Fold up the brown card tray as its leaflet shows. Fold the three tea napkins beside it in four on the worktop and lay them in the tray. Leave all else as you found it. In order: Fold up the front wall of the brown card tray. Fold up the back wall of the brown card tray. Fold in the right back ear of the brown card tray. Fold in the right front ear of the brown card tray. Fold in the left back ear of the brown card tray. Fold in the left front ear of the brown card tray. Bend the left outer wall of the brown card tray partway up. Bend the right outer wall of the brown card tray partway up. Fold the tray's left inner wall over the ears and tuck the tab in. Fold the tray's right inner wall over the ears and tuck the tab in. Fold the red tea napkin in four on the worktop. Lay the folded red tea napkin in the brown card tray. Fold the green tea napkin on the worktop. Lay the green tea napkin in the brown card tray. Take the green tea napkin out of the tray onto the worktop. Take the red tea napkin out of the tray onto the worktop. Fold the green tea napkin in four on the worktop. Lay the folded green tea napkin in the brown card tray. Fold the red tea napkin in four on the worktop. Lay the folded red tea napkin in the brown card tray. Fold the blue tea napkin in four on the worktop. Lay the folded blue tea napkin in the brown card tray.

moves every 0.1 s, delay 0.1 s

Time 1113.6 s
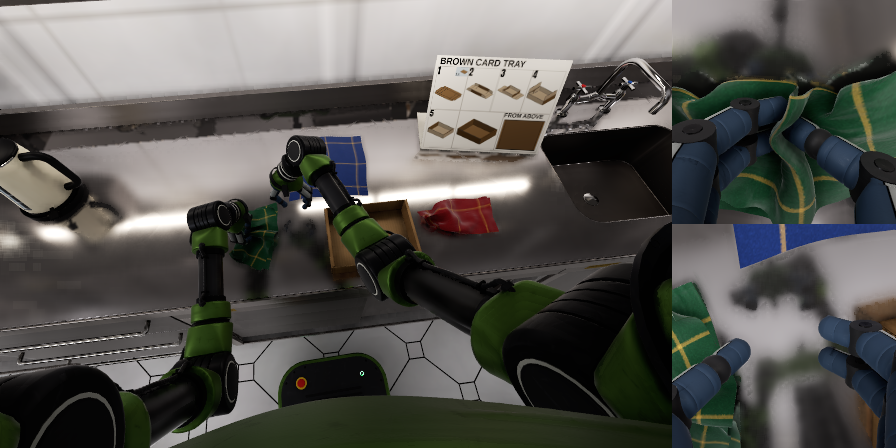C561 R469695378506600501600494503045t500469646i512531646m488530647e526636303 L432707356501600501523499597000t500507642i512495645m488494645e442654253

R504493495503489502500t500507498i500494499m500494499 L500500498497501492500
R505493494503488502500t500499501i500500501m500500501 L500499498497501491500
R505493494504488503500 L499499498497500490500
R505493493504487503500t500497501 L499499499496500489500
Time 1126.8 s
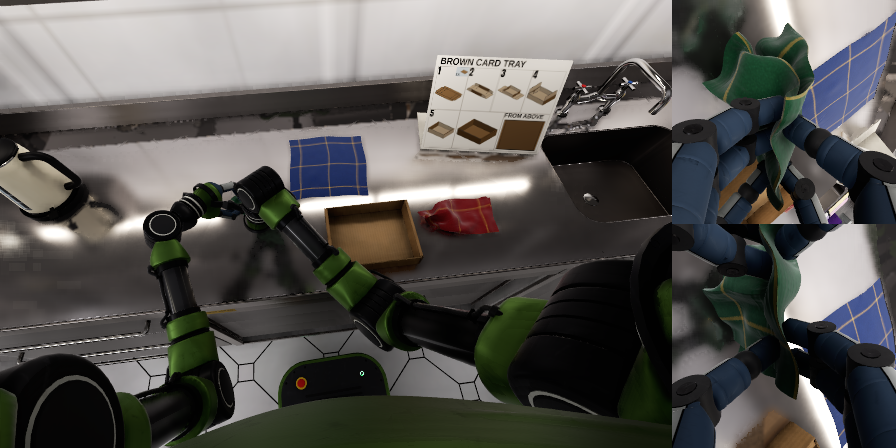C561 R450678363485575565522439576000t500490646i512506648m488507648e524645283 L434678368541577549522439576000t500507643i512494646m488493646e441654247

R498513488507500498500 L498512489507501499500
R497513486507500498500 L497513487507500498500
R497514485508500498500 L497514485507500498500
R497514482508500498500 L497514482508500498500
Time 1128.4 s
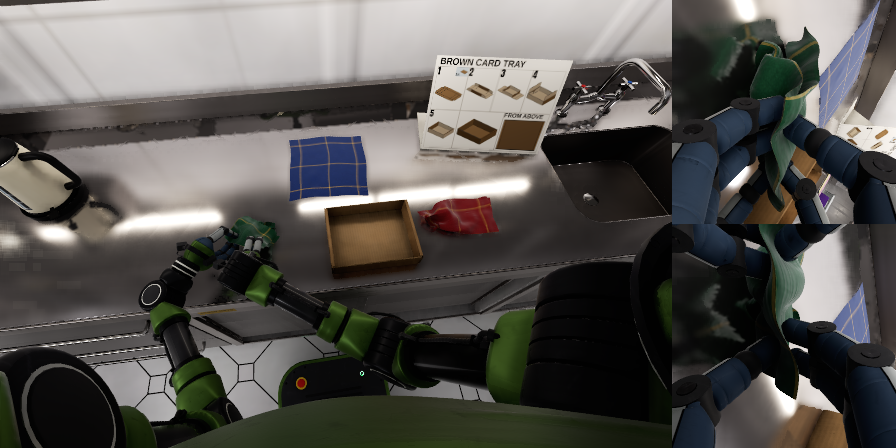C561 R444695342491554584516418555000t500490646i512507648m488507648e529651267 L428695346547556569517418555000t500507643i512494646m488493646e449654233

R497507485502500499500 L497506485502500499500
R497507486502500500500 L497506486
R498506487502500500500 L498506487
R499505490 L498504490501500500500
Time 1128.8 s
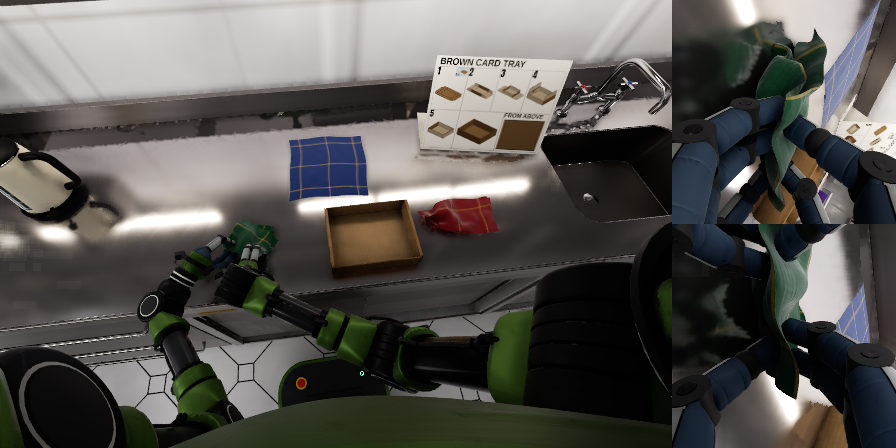C561 R442697337492552585515417553000t500490646i512507648m488507648e529651266 L426697342547553570516417553000t500507643i512494646m488493646e451654232

hold
hold
hold
R501499499
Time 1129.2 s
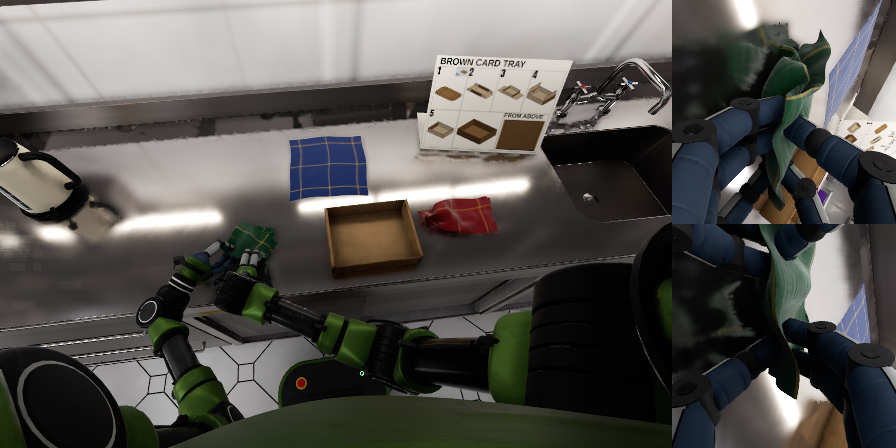C561 R436698335489551585514416552000t500490646i512507648m488507648e526651267 L420698339545553572514416553000t500507643i512494646m488493646e449654232

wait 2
R501500498499500500500 L501500499499500500500
R501501498497500501500 L501501499497500501500
R501502498495499502500 L500502498495500502500
R501503498493499502500 L500503498493500502500
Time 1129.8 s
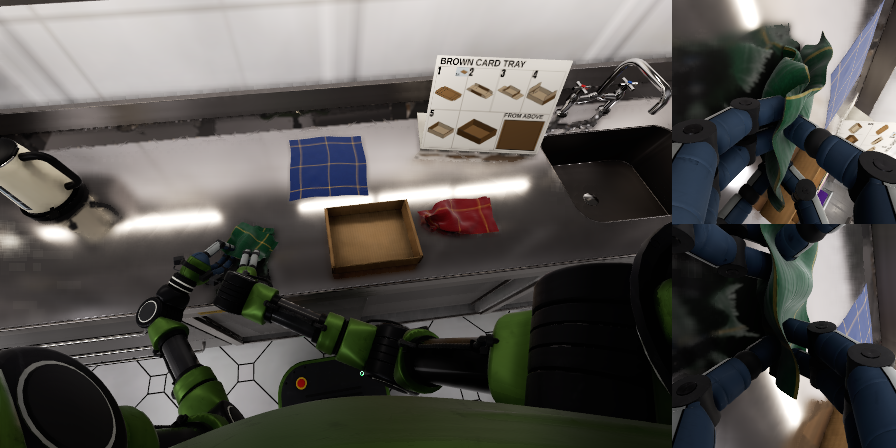C561 R436698334489553584514417554000t500490646i512507648m488507648e526651267 L420698339545554571514417554000t500507643i512494646m488493646e449654231

R501504498492500502500 L500504497492500502500
R501505497491500502500 L500505497491500502500
R500505497491500503500 L500504497491500502500
R500505497491500503500 L500504498491499503500
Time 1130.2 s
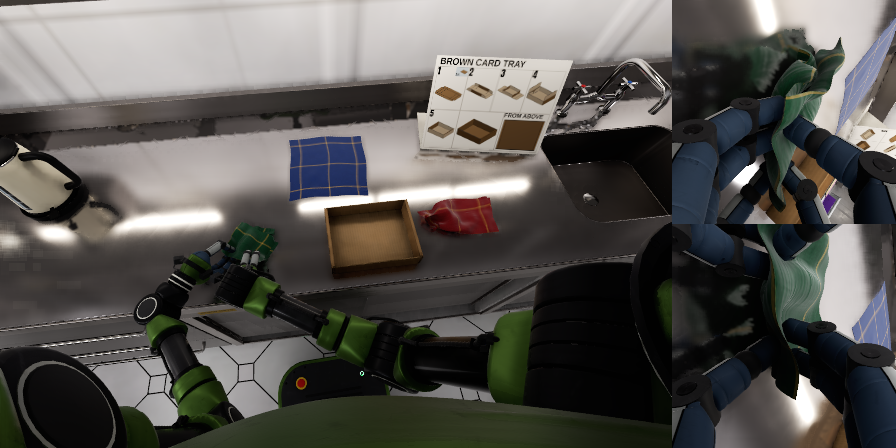C561 R436700334487559579516422561000t500490646i512507648m488507648e526651268 L420700338544561566516422561000t500507643i512494646m488493646e449654231

R500504497492500503500 L500503498492499502500
R501503497493499502500 L500503498493499502500
R501502498
hold
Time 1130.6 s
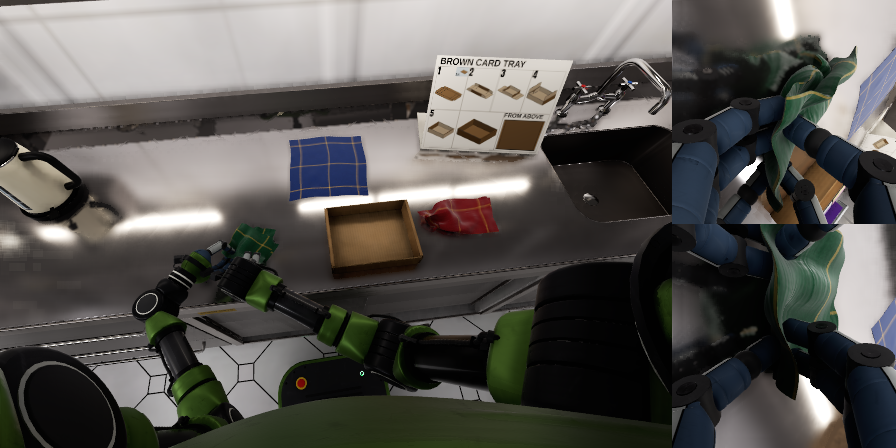C561 R441702333488566574519428567000t500490646i512507648m488507648e530651267 L425702338544567559519428567000t500507643i512494646m488493646e452654231

L501500499
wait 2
Rt500513495i500490495m500489495 Lt500496499i500506498m500506498
Rt500506497i500497497m500496497 Lt500501500i500500499m500500499
Rt500496499i500506498m500506498 Lt500508502i500492501m500493500
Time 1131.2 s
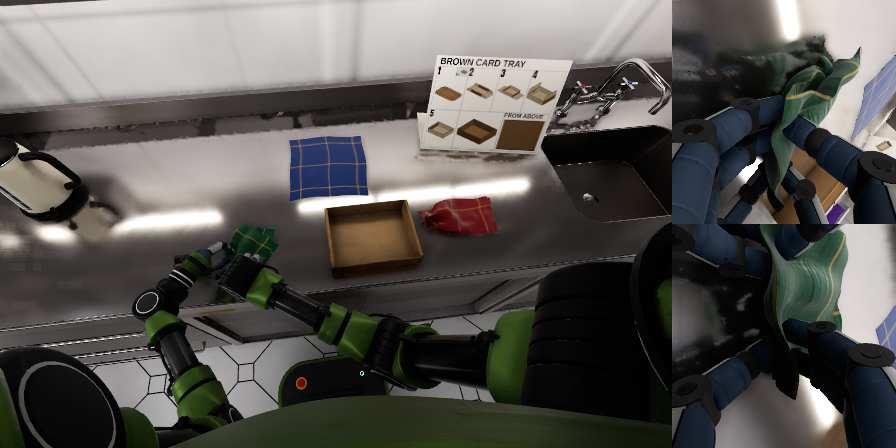C561 R441702333487567574519429568000t500490646i512507648m488507648e530651267 L425702338544568559519429568000t500507643i512494646m488493646e452654231

Rt500491500i500510499m500511499 Lt500511503i500488501m500490501
Rt500490501i500511500m500511500 Lt500510502i500489501m500490501
Ri500507500m500507500
Rt500498500i500503500 Lt500502500m500498500
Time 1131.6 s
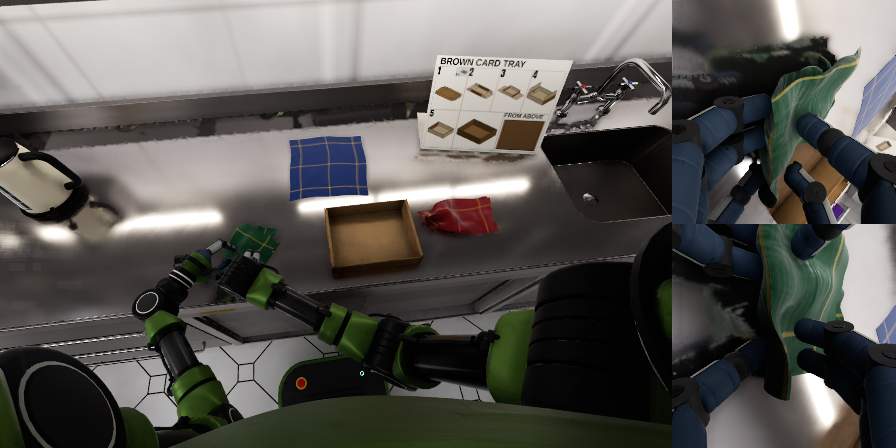C561 R441702333487567574519429568018t500482646i512517646m488517647e530651267 L425702338544568559519429568018t500518646i512483647m488483647e452654231

Li500499500
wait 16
Rt500505500i500496500m500495500 Lt500495500i500505500m500505500
hold
Rt500505500i500496500m500495500 Lt500495500i500505500m500506500
Rt500505500i500495500m500495500 Lt500495500i500505500m500506500
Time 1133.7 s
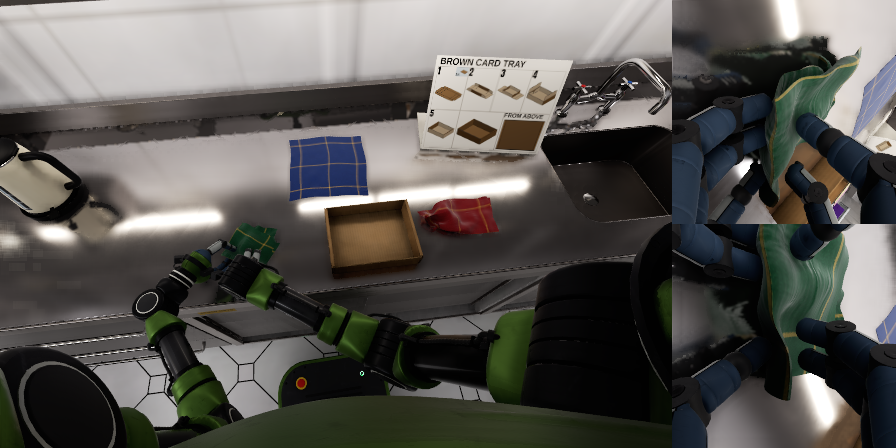C561 R441702333487567574519429568014t500484646i512516646m488515647e530651267 L425702338544568559519429568014t500516646i512485647m488485647e452654231

Rt500505500m500495500 Lt500495500i500505500m500506500
Rt500505500i500495500m500495500 Lt500495500i500505500m500506500
Rt500505500i500495500m500495500 Lt500495500i500505500m500506500
Rt500505500i500495500m500495500 Lt500494500i500506500m500506500
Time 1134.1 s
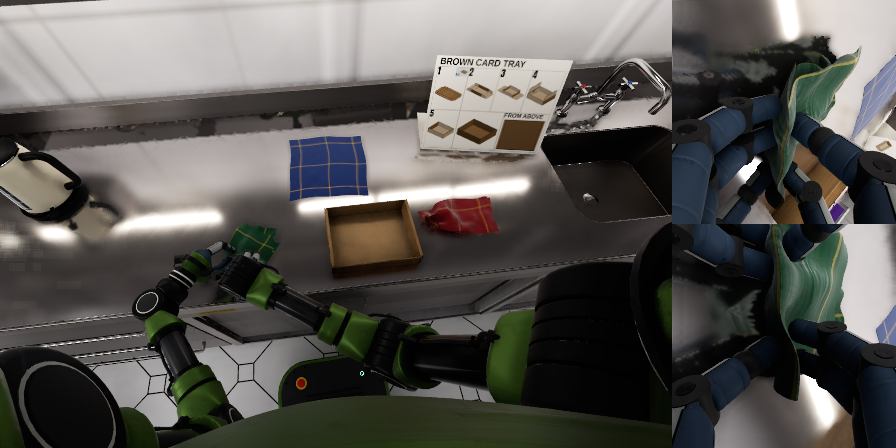C561 R441702333487567574519429568003t500490646i512511646m488510647e530651267 L425702338544568559519429568003t500510646i512490647m488491647e452654231

Rt500506500i500495500m500495500 Lt500494499i500506499m500507499
Rt500505499i500494499m500494499 Lt500498499i500507499
Rt500502499i500493499m500492499 Lt500495498i500504498m500505498
Rt500505498i500496499m500494499 Lt500490496i500507497m500508496
Rt500510496i500494497m500494497 Lt500486494i500510495m500511495
Rt500515494i500491496m500491496 Lt500485493i500512495m500512494
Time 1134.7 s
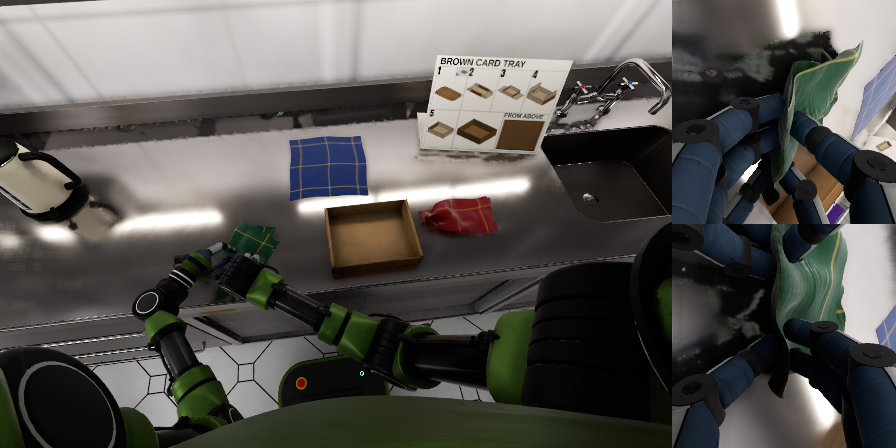C561 R441702333487567574519429568000t500490647i512509648m488507648e530651267 L425702338544568559519429568000t500509647i512492648m488494648e452654231

Rt500518492i500488494m500489494
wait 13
R502492501497501501500 L501491501497501501500
R502484503494501502500 L502484503494501502500
R503477505492501503500 L503477505492501503500
R503475506491501504500 L504475506491501504500
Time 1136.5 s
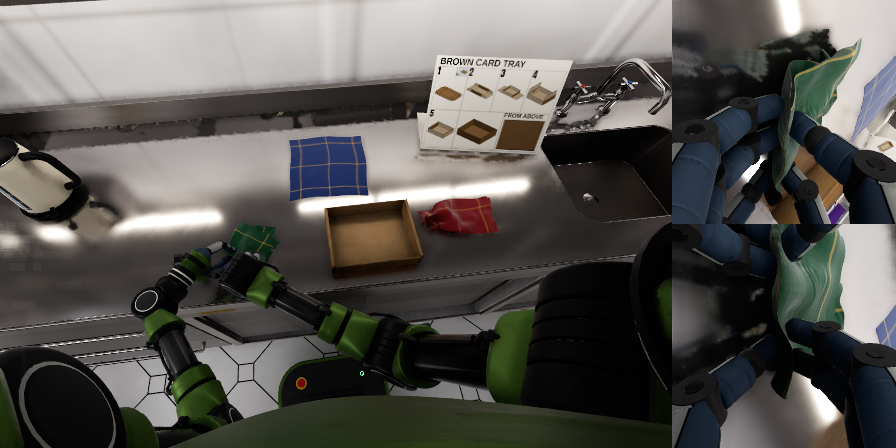C561 R436700333485568572518431570000t500491647i512509648m488508648e526650270 L419700338542570558518431570000t500509647i512492648m488494648e449654231

R504474506491502504500 L504473506491502504500
R504473505490502504500 L505472506491502504500
R505472505490503504500 L505471506491503504500
R506471504490503504500 L506471506491503504500
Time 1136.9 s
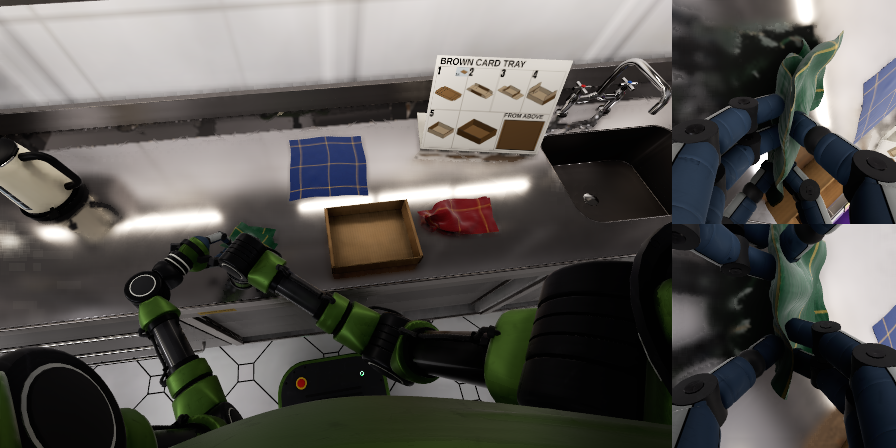C561 R442693335485574565524439575000t500491647i512509648m488508648e529650269 L426693340542577549524439575000t500509647i512492648m488494648e450654231

R507471503490504504500 L507470506490503505500
R508470502490504505500 L509469506490504505500
R509468502490505505500 L511467507490505505500
R511466502489506505500 L512465507489506505500
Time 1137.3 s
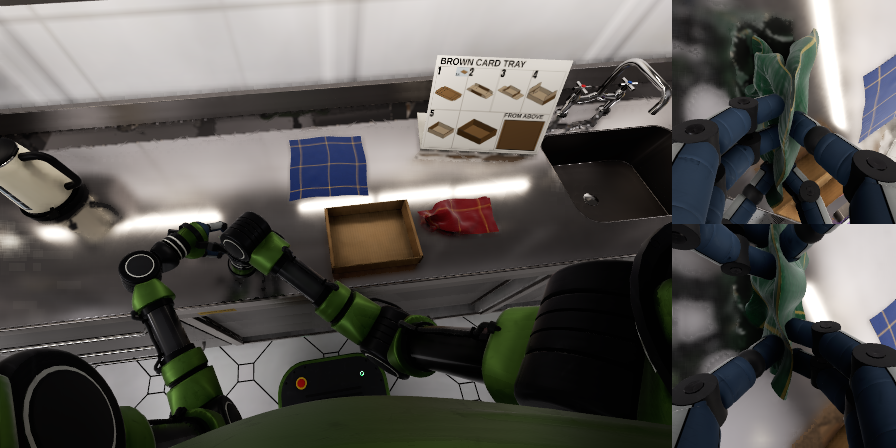C561 R444685336484581557529449581000t500491647i512509648m488508648e528650272 L428685342539583539529448580000t500509647i512492648m488494648e448655234

R513464502489508506500 L515464507489508506500
R514463501489509506500 L517463507489509507500
R516463501489511507500 L519463507489510508500
R518464501489512507500 L522463507489511508500
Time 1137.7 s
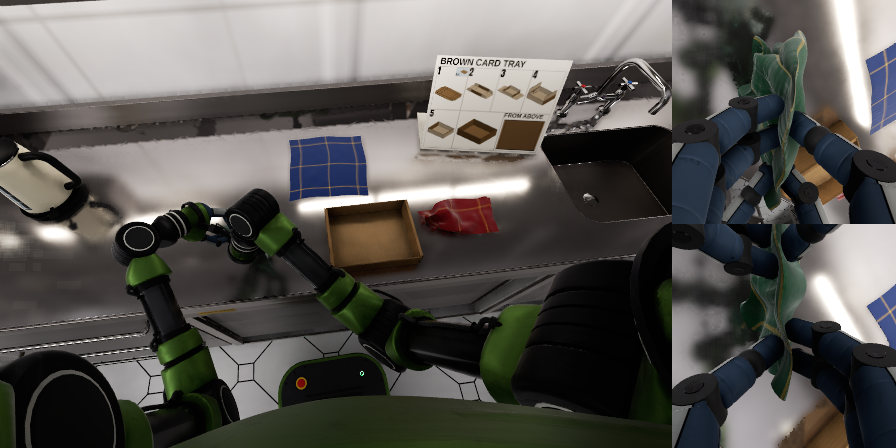C561 R447674337483586549538460583000t500491647i512509648m488508648e528649275 L431674344536589526539460583000t500509647i512492648m488494648e443655241

R520467501489513507500 L524466508490512508500
R522471502490513507500 L526470508490513508500
R524476502491513508500 L529476508491514508500
R526481502492514508500 L531481508492514508500
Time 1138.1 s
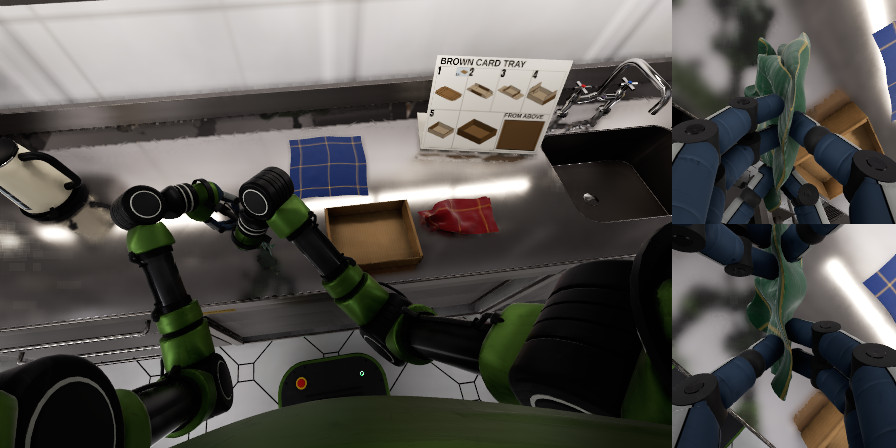C561 R452664337482590540552474581000t500491647i512509648m488508648e529648277 L438664346531594511552473581000t500509647i512491648m488494648e439653253

R529485501492515509500 L535485508492515509500
R532488501493515509500 L539487509493515509500
R536490501493516510500 L543488509494516510500
R538491501494516510500 L546490509495516509500
